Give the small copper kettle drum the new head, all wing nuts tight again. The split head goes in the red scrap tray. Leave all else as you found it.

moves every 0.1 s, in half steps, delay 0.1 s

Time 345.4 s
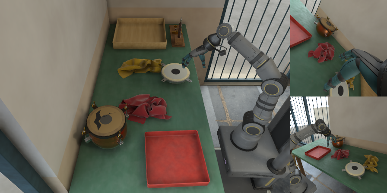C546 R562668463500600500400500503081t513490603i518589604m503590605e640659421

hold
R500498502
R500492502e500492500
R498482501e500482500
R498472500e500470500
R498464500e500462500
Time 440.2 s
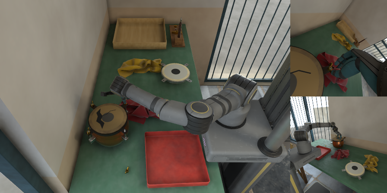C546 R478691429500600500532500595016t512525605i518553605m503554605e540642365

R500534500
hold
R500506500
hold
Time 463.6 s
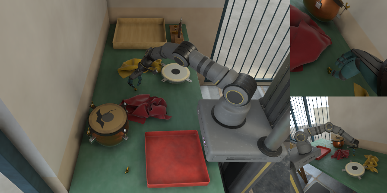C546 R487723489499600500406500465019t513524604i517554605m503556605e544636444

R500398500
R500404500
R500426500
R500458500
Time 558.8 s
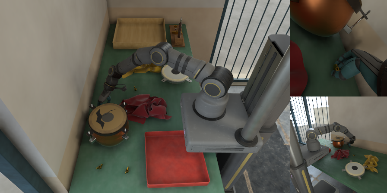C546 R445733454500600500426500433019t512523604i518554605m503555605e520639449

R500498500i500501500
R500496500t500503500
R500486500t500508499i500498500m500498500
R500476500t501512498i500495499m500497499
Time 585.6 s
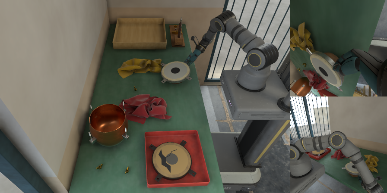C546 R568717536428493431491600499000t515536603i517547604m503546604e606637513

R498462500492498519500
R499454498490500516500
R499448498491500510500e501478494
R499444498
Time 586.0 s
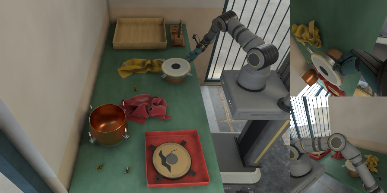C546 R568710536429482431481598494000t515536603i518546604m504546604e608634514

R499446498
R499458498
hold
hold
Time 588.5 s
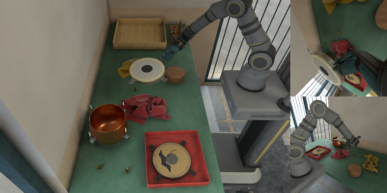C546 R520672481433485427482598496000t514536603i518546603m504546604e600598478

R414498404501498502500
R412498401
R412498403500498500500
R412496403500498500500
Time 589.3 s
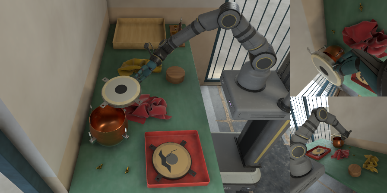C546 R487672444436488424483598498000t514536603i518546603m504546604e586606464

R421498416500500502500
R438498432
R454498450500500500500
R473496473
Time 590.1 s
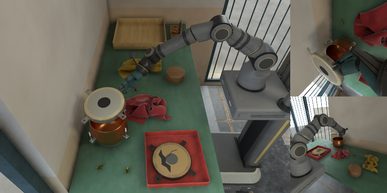C546 R474672429436489424483599500000t514536603i518546603m503546604e579615458

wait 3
R501498502
R501496504
hold
R501496502
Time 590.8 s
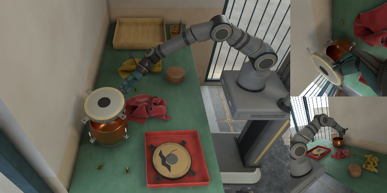C546 R474672429436489424483599500000t514536603i518546603m503546604e579614458

hold
hold
R498516501498496500500
R495536503499494498500
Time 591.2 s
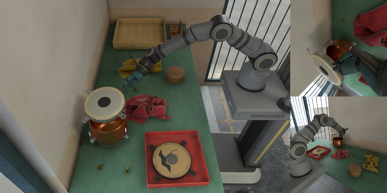C546 R474672429436489424483599500000t514536603i518546603m503546604e580614458

R492556506499492498500
R492558506499492498500
R495550505
R498538501498496500500
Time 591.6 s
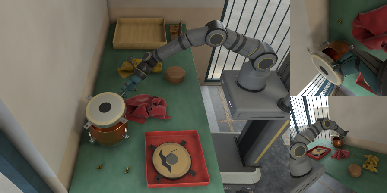C546 R473683430440491421486599499000t514536603i518546603m503546604e575623459

R500528500
R500522500
R500516502
R500510502
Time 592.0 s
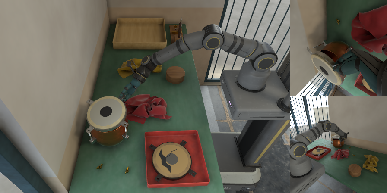C546 R472688430440491420486599499000t514536603i518546603m503546604e574626460

R500504502
R497504503
R496502501
R496502499
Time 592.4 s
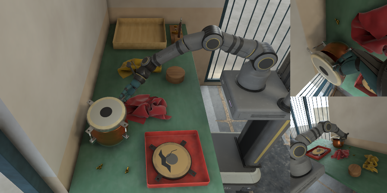C546 R472688430440491420486599499000t514536603i518546603m503546604e573627460

R499502496
R501504496
R503504497
R504504499
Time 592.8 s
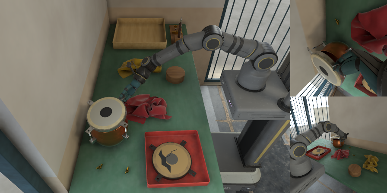C546 R473689430440491420487599499000t514536603i518546603m503546604e574627460

hold
R501500504
R499500506
R496500507
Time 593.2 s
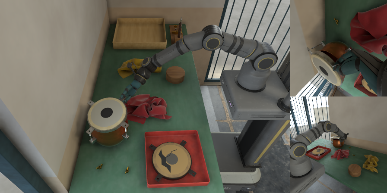C546 R473689430440491420486599499000t514536603i518546603m503546604e574627460

R495500505
R493500503500500502500
hold
R499500498500500500500
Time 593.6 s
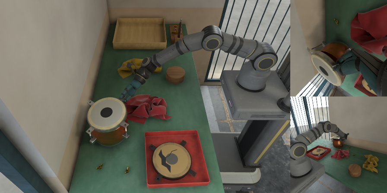C546 R473689430440492420487599499000t514536603i518546603m503546604e573627460

R499502498
hold
R498502500
hold
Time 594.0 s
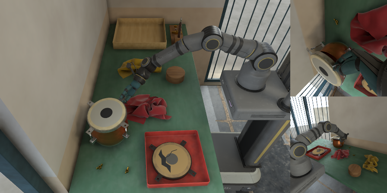C546 R473690430440492420487599500000t514536603i518546603m503546604e573627460

hold
hold
R500504500497500503500
R502510500
R501514502495500505500
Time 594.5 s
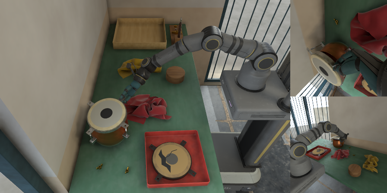C546 R473691430440492420487599500000t514536603i518546603m503546604e573628460

R501514502495500505500t504544460i498472481
R501516502492500506500
R501518502492500506500
R501518502490500506500
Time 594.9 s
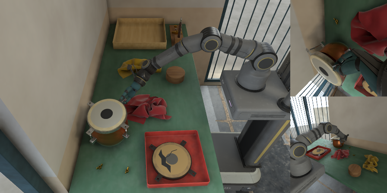C546 R473693430441489420485599498000t513536603i518546603m503546604e573630461

R503514503490500506500
R501514502492500506500
R500512500492500506500
R500516500493500504500
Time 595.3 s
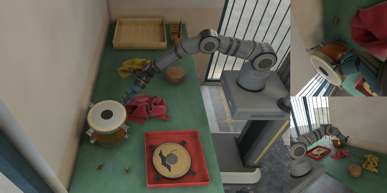C546 R473695430441483421481598493000t513536603i518546603m503546604e572633463

R502518500493500504500
R502514500
R502510500495500503500i498473483
hold
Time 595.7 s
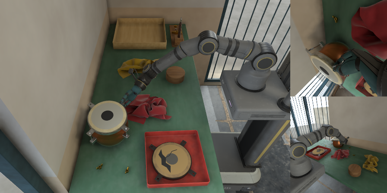C546 R473697430441480422480597491000t513535603i518545603m503546604e572635464

hold
R501510502498500501500
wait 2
R501508504503500497500t503540471i498480488m501488493
R503506505506498491500t499515494i499493497m500496498
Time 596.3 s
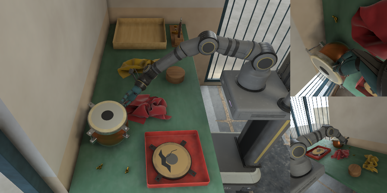C546 R473697430441479422479597490000t513535603i518545603m503545604e572636464

R503504503512498482500t500499500i500501500m500501500
R501504502516500475500i500502500m501502500
R500502502521502472500t501500499i500503500m500503500
R501502504521504470500t500500499i500503500m500504500
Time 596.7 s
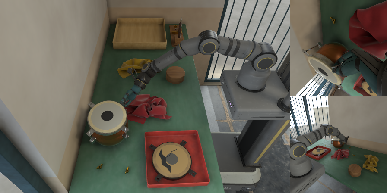C546 R473698430440492420490599498003t513530605i518545603m503546604e572633460

R506500510521502472500t501496499i500508501m500507501
R514500520518502476500t501490499i500516502m500514501
R525500535515500481500t501490499i500518502m501515501
R533496543511500486500t500493500i500515500m501512500
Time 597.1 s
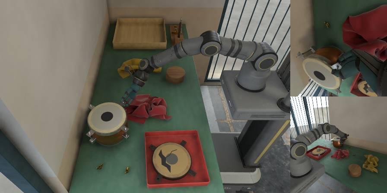C546 R474699432439510421504600509015t513526604i518554604m503554605e572631456

R538488550513500487500t499498501i499511500
R534482547515500487500t499501501i500499501m500497501
R523482532512500491500i500493501m500494501
Ri500490500
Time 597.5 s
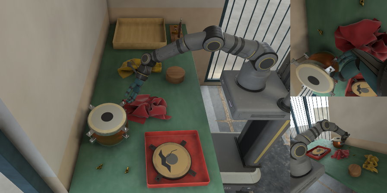C546 R480697440441523423514597518033t513519605i518567606m504563605e575623456

hold
hold
hold
hold
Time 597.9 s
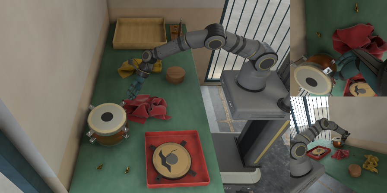C546 R481696441441525423515597520026t513520605i518559605m504559606e575623456

hold
R500500500
hold
R500502498
R500500500
R500500500
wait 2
R500478500t500504499i500498499m500498499
R500452500t501517495i500490497m500494498
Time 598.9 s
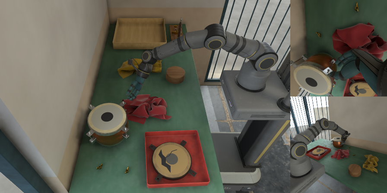C546 R481697441441525423515597520026t513520605i518559605m504559606e575623456

R500414500t500505499i500498500m500498499e520460486
R501392502t502516495i500490498m500494499
R502384500t500492502i500504502m500502501
R502400500
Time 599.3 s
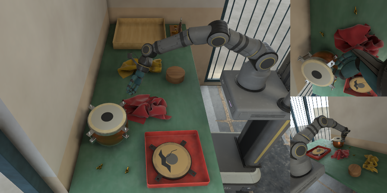C546 R481682441441525423515597520007t514533602i518551604m504554604e579615454

R500446500
R500492502
R500514502
hold
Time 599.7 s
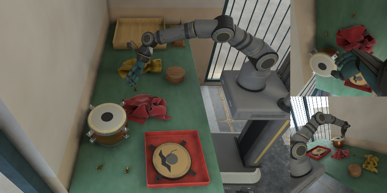C546 R481673441441525423515597520021t513523604i518556605m504557605e580613454

hold
hold
B501500500
B507504500
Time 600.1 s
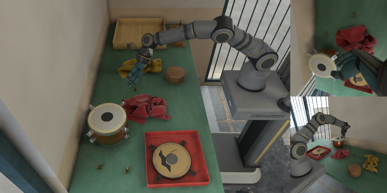C546 R481674441441525423515597520022t513522604i518557605m504557605e580613454

B518511500
B531519500
R493504496 B542525500
B550530499
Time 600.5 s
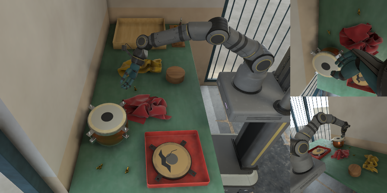C546 R473674436441524423515597519022t513522604i518557605m504557605e574613450

B554532499
B554532499
B549529500
B541524500
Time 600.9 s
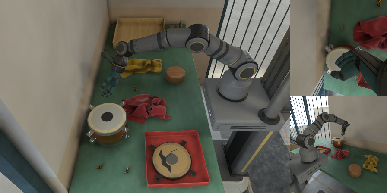C546 R448674423441525423515597520022t513522604i518557605m504557605e547613435

B530518500
B516510500
hold
hold
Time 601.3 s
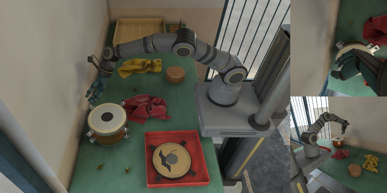C546 R440674418441525423515597520022t513522604i518557605m504557605e539613431

hold
hold
hold
hold
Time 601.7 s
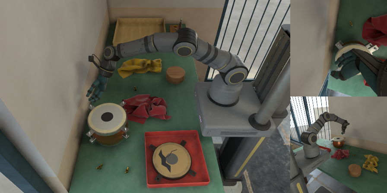C546 R440674418441525423515597520022t513522604i518557605m504557605e539614431

R515498481507498496500
R531496456515494489500
R554494418527488480500
R568494393537484474500
R578494377544478471500
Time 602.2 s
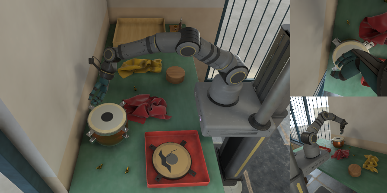C546 R445674412445533424519594527022t513522604i518557605m504557605e542610426

R582492371548470472500
R579492367552458473500
R571500365555444478500
R561530373559424483500
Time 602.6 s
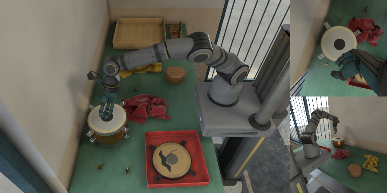C546 R461674387470565431525576560022t513522604i518557605m504557605e548609408

R553566389562408490500
R545606416562396498500
R537628439560390508500
R534642453555386519500
